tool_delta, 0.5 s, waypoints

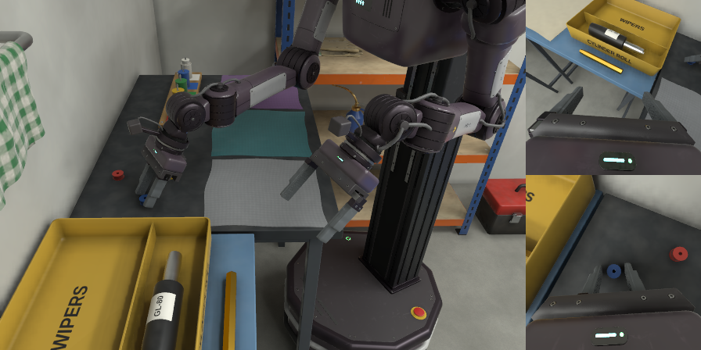R -248 603 756, -45 85 -28, -53 0 85, 41. L 80 489 571, -63 71 -32, -45 0 89, 110. Base. Camera 1422, 1 58 81, 100 -1 0

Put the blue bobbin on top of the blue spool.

R500501500500500500494 L500500500500500500500 B500500500
